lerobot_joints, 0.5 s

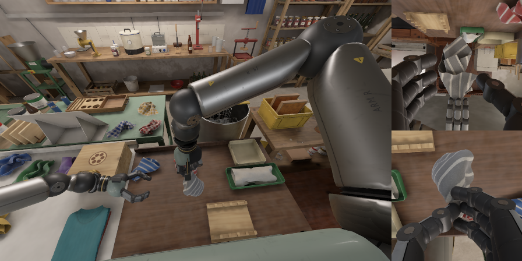R joints 115 12 -106 122 -69 15 109, 379 -9 301, 0 -1 -100, -1 100 -1, 0, tips 0 -4 142, 23 2 144, 0 11 148, -23 1 144. L joints 72 76 -115 111 -16 42 -56, 373 185 189, -4 -93 -37, 100 -5 2, 49, tips 0 34 145, 23 -33 147, 0 -33 147, -23 -33 147. Torso joints 849. Base. Camera 134 -6 776, 68 -8 -73, -11 -99 0
{"right_j1.pos": 114.7, "right_j2.pos": 12.4, "right_j3.pos": -105.6, "right_j4.pos": 122.1, "right_j5.pos": -69.1, "right_j6.pos": 15.0, "right_j7.pos": 108.8, "right_grip.pos": 0, "right_thumb_x.pos": 0.0, "right_thumb_y.pos": -4.5, "right_thumb_z.pos": 142.5, "right_index_x.pos": 23.0, "right_index_y.pos": 2.4, "right_index_z.pos": 144.1, "right_middle_x.pos": 0.0, "right_middle_y.pos": 10.8, "right_middle_z.pos": 147.9, "right_ring_x.pos": -23.0, "right_ring_y.pos": 1.1, "right_ring_z.pos": 144.0, "left_j1.pos": 72.3, "left_j2.pos": 76.0, "left_j3.pos": -115.3, "left_j4.pos": 110.7, "left_j5.pos": -15.8, "left_j6.pos": 42.3, "left_j7.pos": -55.9, "left_grip.pos": 39, "left_thumb_x.pos": 0.0, "left_thumb_y.pos": 34.1, "left_thumb_z.pos": 144.9, "left_index_x.pos": 23.0, "left_index_y.pos": -32.9, "left_index_z.pos": 147.0, "left_middle_x.pos": 0.0, "left_middle_y.pos": -32.7, "left_middle_z.pos": 146.9, "left_ring_x.pos": -23.0, "left_ring_y.pos": -32.8, "left_ring_z.pos": 146.9, "t1.pos": 848.6, "forward.pos": 0.0, "left.pos": 0.0, "turn_left.pos": 0.0}

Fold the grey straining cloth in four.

{"right_j1.pos": 115.5, "right_j2.pos": 12.8, "right_j3.pos": -104.7, "right_j4.pos": 122.5, "right_j5.pos": -69.7, "right_j6.pos": 16.2, "right_j7.pos": 109.0, "right_grip.pos": 0, "right_thumb_x.pos": 0.0, "right_thumb_y.pos": 2.2, "right_thumb_z.pos": 139.1, "right_index_x.pos": 23.0, "right_index_y.pos": 1.8, "right_index_z.pos": 144.1, "right_middle_x.pos": 0.0, "right_middle_y.pos": -0.1, "right_middle_z.pos": 143.8, "right_ring_x.pos": -23.0, "right_ring_y.pos": 0.9, "right_ring_z.pos": 144.0, "left_j1.pos": 68.4, "left_j2.pos": 75.9, "left_j3.pos": -114.8, "left_j4.pos": 110.3, "left_j5.pos": -9.4, "left_j6.pos": 43.7, "left_j7.pos": -52.1, "left_grip.pos": 39, "left_thumb_x.pos": 0.0, "left_thumb_y.pos": 34.5, "left_thumb_z.pos": 145.0, "left_index_x.pos": 23.0, "left_index_y.pos": -33.1, "left_index_z.pos": 147.0, "left_middle_x.pos": 0.0, "left_middle_y.pos": -32.9, "left_middle_z.pos": 146.9, "left_ring_x.pos": -23.0, "left_ring_y.pos": -33.0, "left_ring_z.pos": 146.8, "t1.pos": 848.7, "forward.pos": 0.2, "left.pos": -0.1, "turn_left.pos": 0.0}
